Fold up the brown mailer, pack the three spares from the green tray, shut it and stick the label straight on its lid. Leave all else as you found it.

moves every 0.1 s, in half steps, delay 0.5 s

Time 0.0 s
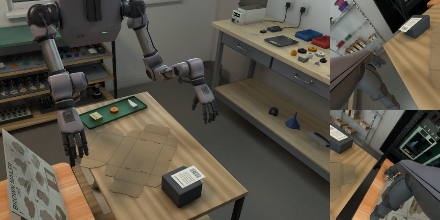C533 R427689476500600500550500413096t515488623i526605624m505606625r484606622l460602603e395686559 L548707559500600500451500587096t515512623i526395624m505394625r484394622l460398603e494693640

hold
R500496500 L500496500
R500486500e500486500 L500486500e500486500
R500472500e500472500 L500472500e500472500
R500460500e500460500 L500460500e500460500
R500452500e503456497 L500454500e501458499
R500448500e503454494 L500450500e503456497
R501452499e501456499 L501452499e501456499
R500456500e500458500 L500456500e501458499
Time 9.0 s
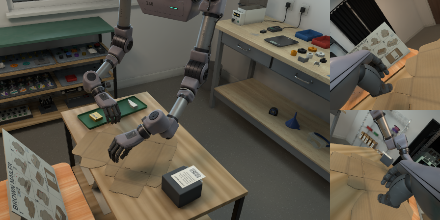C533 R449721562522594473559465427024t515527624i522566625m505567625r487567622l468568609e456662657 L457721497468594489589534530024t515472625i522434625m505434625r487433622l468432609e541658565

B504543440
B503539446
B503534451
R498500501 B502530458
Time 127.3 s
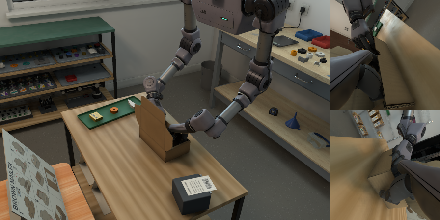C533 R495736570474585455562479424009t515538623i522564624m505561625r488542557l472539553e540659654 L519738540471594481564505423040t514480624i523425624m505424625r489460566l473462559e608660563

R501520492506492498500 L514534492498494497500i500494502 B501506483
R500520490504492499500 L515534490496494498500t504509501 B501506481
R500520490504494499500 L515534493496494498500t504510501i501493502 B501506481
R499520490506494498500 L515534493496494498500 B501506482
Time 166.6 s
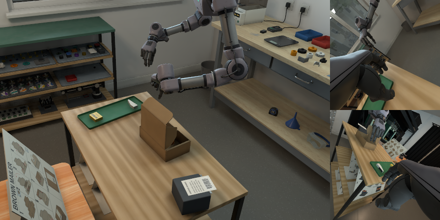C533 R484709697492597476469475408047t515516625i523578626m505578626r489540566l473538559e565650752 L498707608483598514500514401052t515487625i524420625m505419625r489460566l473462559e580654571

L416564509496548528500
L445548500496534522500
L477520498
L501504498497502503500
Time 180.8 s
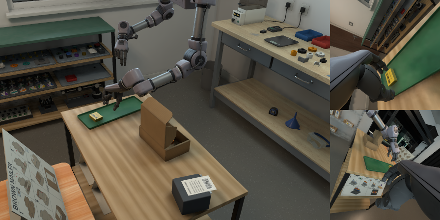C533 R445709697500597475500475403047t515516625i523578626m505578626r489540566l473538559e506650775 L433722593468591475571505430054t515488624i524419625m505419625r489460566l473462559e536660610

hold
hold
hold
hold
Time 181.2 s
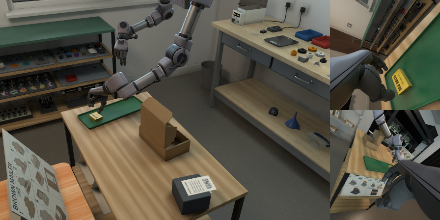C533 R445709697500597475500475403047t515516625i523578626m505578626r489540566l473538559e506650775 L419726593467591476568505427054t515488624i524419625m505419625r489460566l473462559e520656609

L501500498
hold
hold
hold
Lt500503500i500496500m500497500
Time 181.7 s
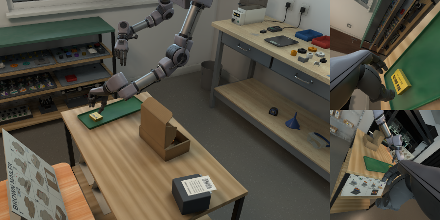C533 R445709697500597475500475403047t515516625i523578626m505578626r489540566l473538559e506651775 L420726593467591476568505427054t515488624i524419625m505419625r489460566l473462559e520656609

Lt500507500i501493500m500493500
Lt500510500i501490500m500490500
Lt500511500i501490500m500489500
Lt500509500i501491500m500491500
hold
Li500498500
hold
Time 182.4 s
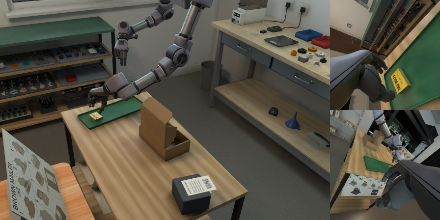C533 R445709697500597475500475403047t515516625i523578626m505578626r489540566l473538559e506651775 L420726593467591476568505427063t515492624i524414625m505414625r489460566l473462559e520656609

hold
hold
hold
hold
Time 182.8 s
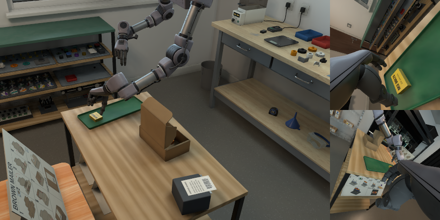C533 R445709697500597475500475403047t515516625i523578626m505578626r489540566l473538559e506651775 L420726593467591476568505427085t515503624i525403625m505403625r489460566l473462559e520656609

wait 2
L500522500t500496500i500503500m500504500
L500544500t500495500i500505500m500505500
L500552500t500495500m500505500
L500548500t500495500i500505500m500505500
L500530500t500495500i500505500m500505500
Lt500495500i500505500m500505500
L500500500t500496500i500505500m500505500
Lt500496500i500505500m500505500
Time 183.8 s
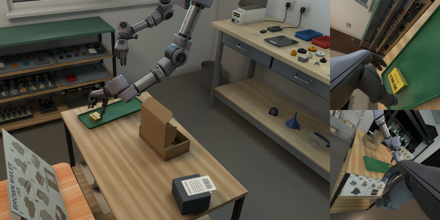C533 R445709697500597475500475403047t515516625i523578626m505578626r489540566l473538559e506651775 L420732593467591476568505427076t515499624i525407625m505407625r489460566l473462559e516655609

Lt500496500i500505500m500505500
Lt500496500i500505500m500505500
Lt500501500i500505500m500501500
Lt500496500i500501500m500501500
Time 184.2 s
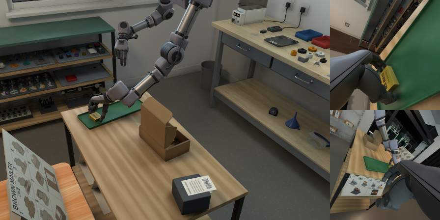C533 R445709697500597475500475403047t515516625i523578626m505578626r489540566l473538559e506650775 L420737593467591476568505427065t515493624i524413625m505413625r489460566l473462559e514654608

Lt501488499i500503500m500504499r500499498l500500498
Lt501481498i500506499m500508498r500500497
Lt501482498i499508499r500500497l500500497
Lt501482498i499510499m500510498r500500497
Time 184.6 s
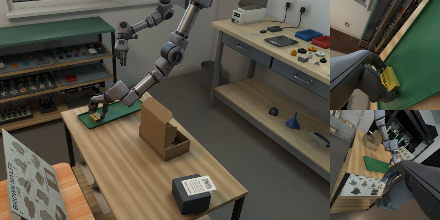C533 R445709697500597475500475403047t515516625i523578626m505578626r489540566l473538559e506651775 L420737593467591476568505427057t515491624i524418625m505418625r489460566l473462559e514654608

L500498500r500500497l500500498
L500490500r500500497l500500498
L500480500t501481498r500499497l500500498
L500466500i499510499m500506499r500499497l500499498
L507454500498502499500
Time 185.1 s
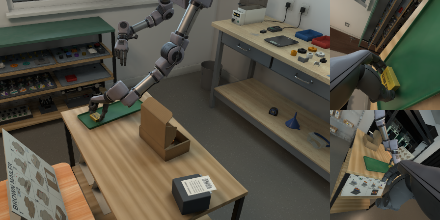C533 R445709697500597475500475403047t515516625i523578626m505578626r489540566l473538559e506651775 L420737593467591476568505427055t515489624i524418625m505419625r489460563l473462556e514654608

L542446497492508491500r500499498l500499498
L582444498483514482500
L607454502486516482500
L615462508493514487500t502482498r500499499l500499499
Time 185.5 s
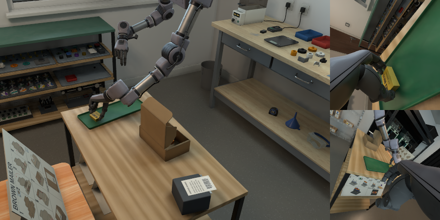C533 R445709697500597475500475403047t515516625i523578626m505578626r489540566l473538559e506651775 L420734593467591476568505427053t515488624i524418625m505421625r488459559l473462554e517655609

L617474509499510489500
L621480507503508490500
L620486502506506492500
L622488496508504496500
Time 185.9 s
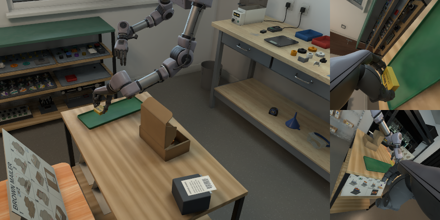C533 R445709697500597475500475403047t515516625i523578626m505578626r489540566l473538559e506651775 L428724592471591471564496423053t514488624i524418625m505421625r488458556l473461552e528658609

L617492486508500499500
L617496476508498499500
L615498459510496500500
L606500445509494505500
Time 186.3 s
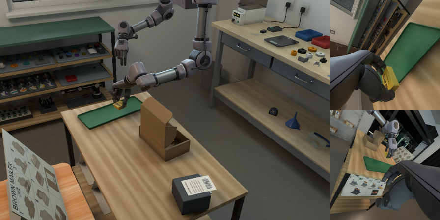C533 R445709697500597475500475403047t515516625i523578626m505578626r489540566l473538559e506651775 L457717594477593471556489418053t514488624i524418625m505421625r488457555l472460551e557659607

L597502426506490505500
L587506410505486506500
L568506398503482510500
L555508389500482510500
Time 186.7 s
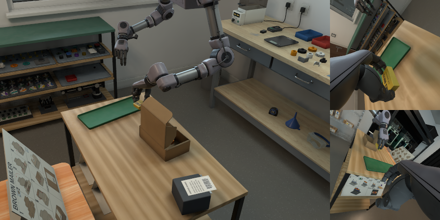C533 R445709697500597475500475403047t515516625i523578626m505578626r489540566l473538559e506651775 L482715591478595477556493418053t515488624i524418625m505421625r488457555l472460551e580648597

L539508386498482509500
L528508382495480509500
L516506381493480510500
L510506389493482510500
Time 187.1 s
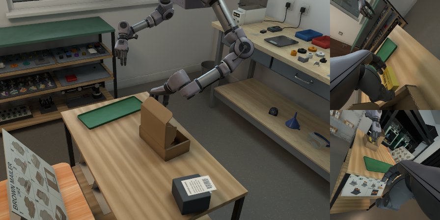C533 R445709697500597475499475403047t515516625i523578626m505578626r489540566l473538559e506651775 L500715578476595480562499421053t515488624i524418625m505421625r488457555l472460551e592636588

L503504427495488506500
L501502473
hold
hold
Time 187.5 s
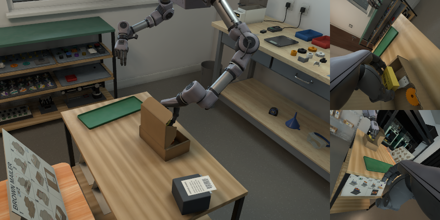C533 R445709697500597475500475403047t515516625i523578626m505578626r489540566l473538559e506650775 L509716551472593476573504431053t515488624i524418625m505421625r488457555l472460551e592630581

hold
hold
L500512500
L499528502
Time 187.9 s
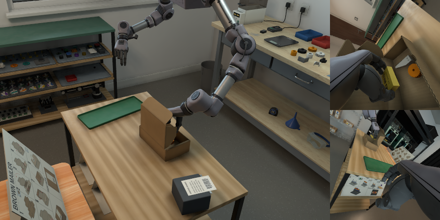C533 R445709697500597475500475403047t515516625i523578626m505578626r489540566l473538559e506650775 L510717539470591472577506436053t515488624i524418625m505421625r488457555l472460551e589631579

L499548502t503482498m500506500
L500562500
L500564500
L500558500
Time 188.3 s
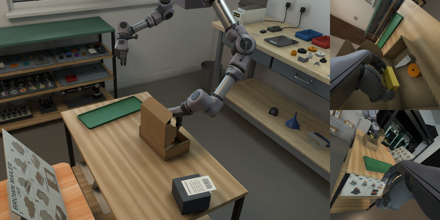C533 R445709697500597475500475403047t515516625i523578626m505578626r489540566l473538559e506650775 L510718538470591472577505436053t515488624i524418625m505421625r488457555l472460551e589632580

L500544500
L500530500
L500520500
L502516501
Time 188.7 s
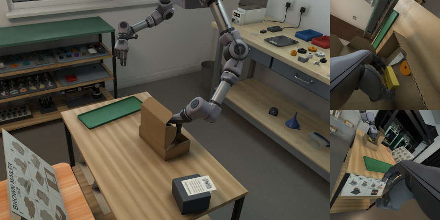C533 R445709697500597475500475403047t515516625i523578626m505578626r489540566l473538559e506651775 L510730539470591472577506436053t516488624i524418625m505422625r488457555l472460551e581641584

L500512500
hold
hold
L499500502500500500500t500482498
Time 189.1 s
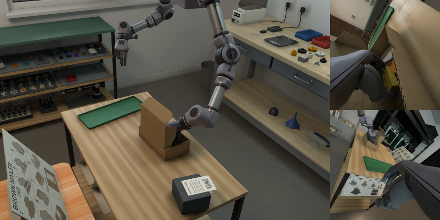C533 R445709697500597475500475403047t515516625i523578626m505578626r489540566l473538559e506650775 L510736539469591472577506436053t516488624i524418625m505421624r488457555l472460551e575645586

hold
hold
hold
hold
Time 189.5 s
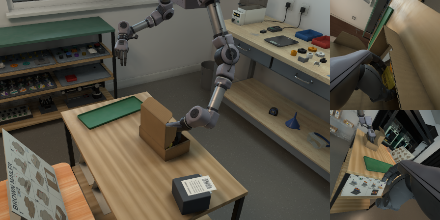C533 R445709697500597475500475403047t515516625i523578626m505578626r489540566l473538559e506651775 L510737539469591472577507436053t516488625i524418625m505421624r488457555l472460551e574645586

L499500502500500500500
hold
hold
hold
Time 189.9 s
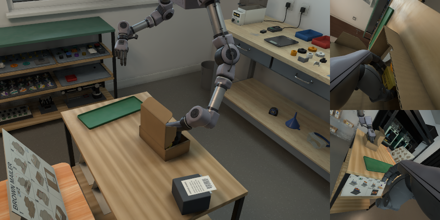C533 R445709697500597475500475403047t515516625i523578626m505578626r489540566l473538559e506651775 L510736539468591472576507436053t515488624i524418625m505421625r488457555l472460551e575645586

L500500500500500500500
hold
hold
hold
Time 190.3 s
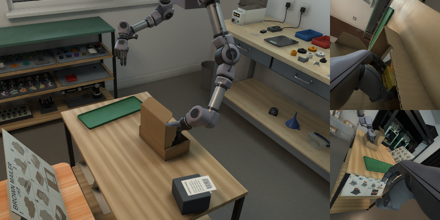C533 R445709697500597475500475403047t515516625i523578626m505578626r489540566l473538559e506651775 L510736539468591472576508436053t515488624i524418625m505421625r488457555l472460551e575645586

Lt502484498m500505499
Lt501493500i500504500m500502500
Lt500501500i500499500m500499500
hold
Li500499500
Lt500501500m500498500
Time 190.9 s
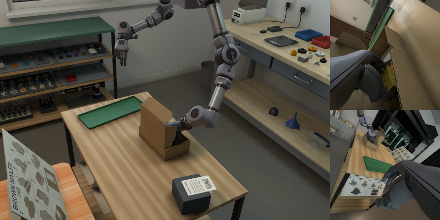C533 R445709697500597475500475403047t515516625i523578626m505578626r489540566l473538559e506650775 L510736539468590472576508436053t515488624i524418625m505421625r488457555l472460551e575645586

Lt500502500i500498500m500497500
Lt500505500i500495500m500494500r500501502l500501501
Lt500503500i500496500m500494500r500501505l500501504
Li500499500r500503506l500501504
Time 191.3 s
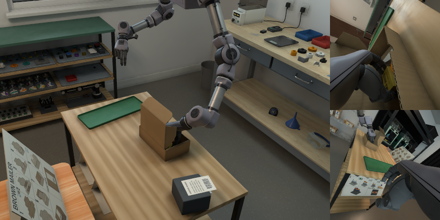C533 R445709697500597475500475403047t515516625i523578626m505578626r489540566l473538559e506651775 L510736539468590472576508436056t515490624i524416625m505421625r488457555l472460551e575645586

Lr500502506l500501505
Lr500501505l500501504
Lr500500504l500501504
L500500500500500497500
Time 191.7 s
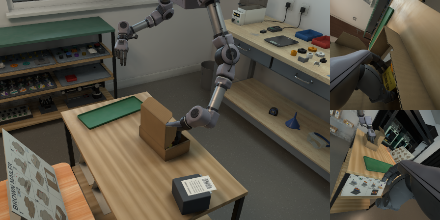C533 R445709697500597475500475403047t515516625i523578626m505578626r489540566l473538559e506650775 L510736539468591472576508436065t514493625i524412626m505415625r488458558l473461553e575645586

L498498499498498493500
L500476497498498493500
L501446498
L501424498
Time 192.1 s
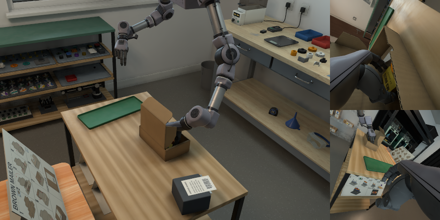C533 R445709697500597475500475403047t515516625i523578626m505578626r489540566l473538559e506650775 L510736539468591472576508436065t514494624i524413626m505413625r489460565l473462558e575645586

L500416500
L492428534496508499500
L483450581490518500500
L477460611490522500500
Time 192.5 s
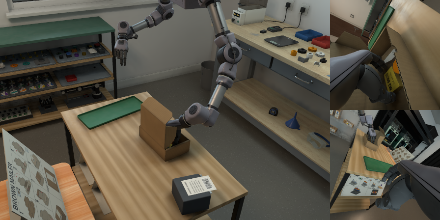C533 R445709697500597475500475403047t515516625i523578626m505578626r489540566l473538559e506650775 L510731539472591471577504437065t514494624i524413626m505413625r489460566l473462559e580641585

L473462613492518497500
L468458604495510494500
L462454602498504493500
L458452604503500492500
